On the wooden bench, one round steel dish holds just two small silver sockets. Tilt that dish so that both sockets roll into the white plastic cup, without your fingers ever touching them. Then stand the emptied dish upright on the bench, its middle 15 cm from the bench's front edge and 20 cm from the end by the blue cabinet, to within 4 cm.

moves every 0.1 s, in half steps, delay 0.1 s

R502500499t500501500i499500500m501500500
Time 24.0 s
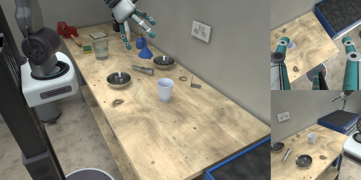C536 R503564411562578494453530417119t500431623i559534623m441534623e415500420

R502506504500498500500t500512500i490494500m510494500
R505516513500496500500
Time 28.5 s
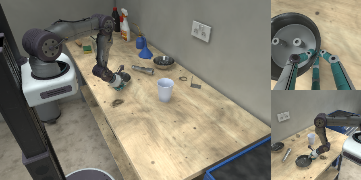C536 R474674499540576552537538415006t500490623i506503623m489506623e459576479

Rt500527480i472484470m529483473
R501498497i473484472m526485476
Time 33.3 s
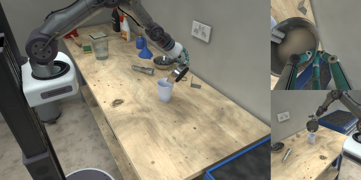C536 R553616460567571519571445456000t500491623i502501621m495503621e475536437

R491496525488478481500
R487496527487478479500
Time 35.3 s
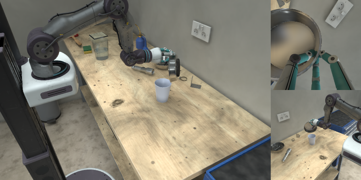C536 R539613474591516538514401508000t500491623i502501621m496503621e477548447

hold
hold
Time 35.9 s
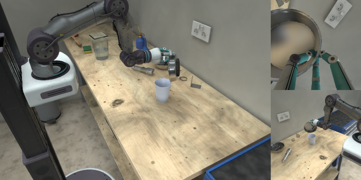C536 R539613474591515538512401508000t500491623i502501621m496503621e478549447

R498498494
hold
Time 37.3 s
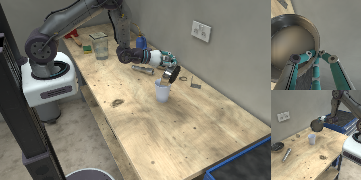C536 R537611448592533520538422450000t500491623i502501621m496503620e475536435

R480522420546536522500
R478526420545538521500
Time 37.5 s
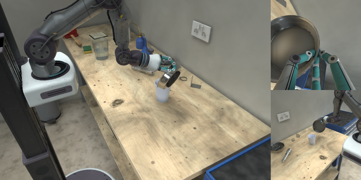C536 R535613439591538514537436432000t500491623i502501621m495503621e476535431

R475530422544540519500
R471534423544540517500
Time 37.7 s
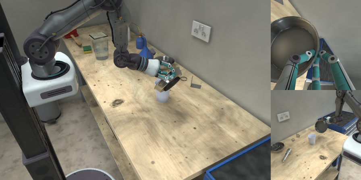C536 R532617431590544507530452418000t500491623i502501621m495503621e476535427

R468540427545542516500
R466544427545544514500
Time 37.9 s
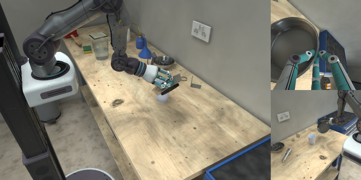C536 R529621423587549501520468407000t500491623i502501621m495503621e477536422

R465548430542544513500
R461552432541544511500
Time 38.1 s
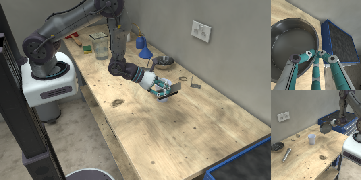C536 R527625417585552497509480402000t500491623i502501621m495503621e478538418

R458556435543546510500
R457560438542548509500
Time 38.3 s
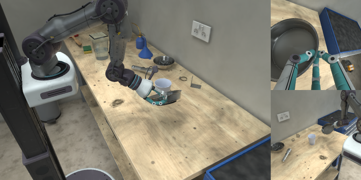C536 R522633408581558490488499401000t500491623i502501621m495503621e480542414

R456566440540548508500
R453574443539548506500
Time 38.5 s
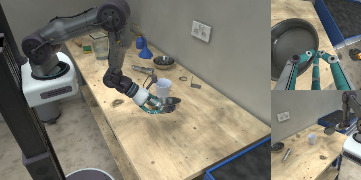C536 R517640401577563486471514405000t500491623i502501621m495503621e481546409

R452584446538548504500
R454592452536548503500
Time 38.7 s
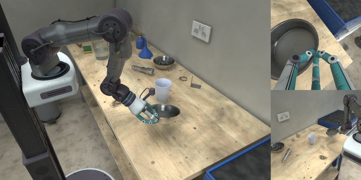C536 R512649395572567481454526415000t500491623i502501621m495503621e482553404

R462592466527536502500
R474586478518524501500
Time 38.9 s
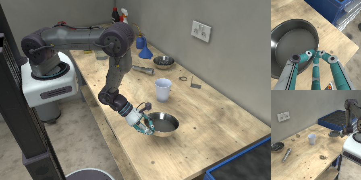C536 R508657391569569479443534425000t500491623i502501621m495503621e483562399

R485566491509512501500
R495546498
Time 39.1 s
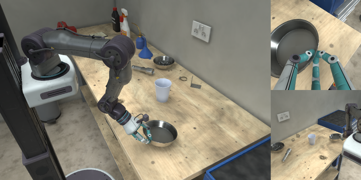C536 R505669388566572477435539435000t500491623i502501621m495503621e483571396

R498526501
R499512503
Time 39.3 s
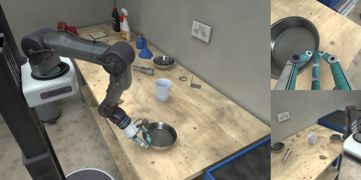C536 R505673388566572476434539435000t500491623i502501621m496503621e483577395

R499504503
hold
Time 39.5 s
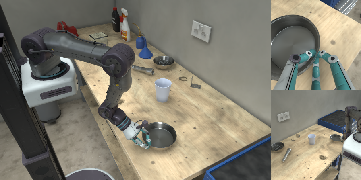C536 R505674388566572476434539435000t500491623i503501621m496503620e483578395

hold
hold
hold
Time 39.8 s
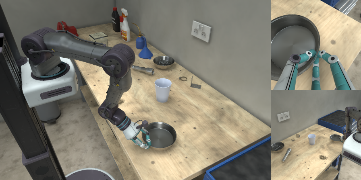C536 R505674388566572477435539435000t500491623i503501621m496503620e483579395

R499500503
R500500504502500499500
hold
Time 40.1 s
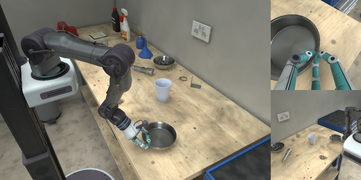C536 R505674388566572477435539435000t500491623i503501621m496503620e483579396

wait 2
Rt500514492i485491488m515492489
R498498501t500499500i499500500m501500500
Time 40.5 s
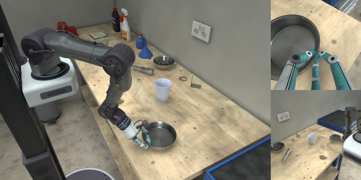C536 R505674388566572477434539435000t500491623i503501621m496503620e483579396

Rt500498500i502501500m498501500
R499496498500500500500t500496500i503502500m497502500
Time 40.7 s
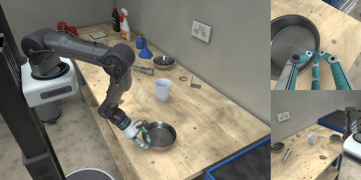C536 R505674388566572477434539435000t500491623i503502621m495503621e483579396

R499496498t500490499i511506500m491505500
R497496499t500476499i521512501m481511501
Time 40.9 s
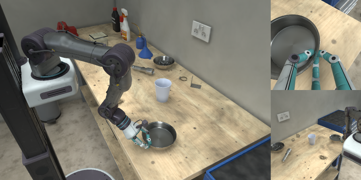C536 R505674388566572477434539435003t500489623i505503622m493504621e483578396

R497492499t500478500i523513502m478512502
R497484497500502500500t500486500i518510501
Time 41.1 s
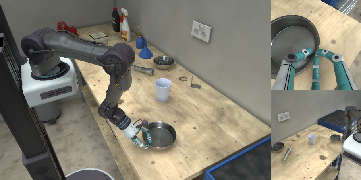C536 R504673388566572477434539435019t500480623i512507622m487507621e483578396

R493472492
R487460490500504500500
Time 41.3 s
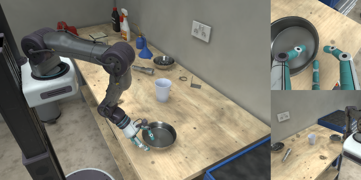C536 R504672388566572476434539436049t500466623i525515623m474515623e483576395

R484446487500506500500
R481434484500506500500
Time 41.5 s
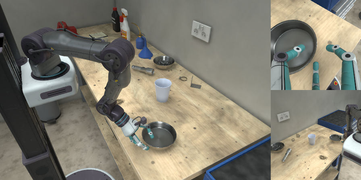C536 R503667387565572475433539437054t500466623i529517623m471517623e482572394

R478424483500508500500
R478424483500508500500
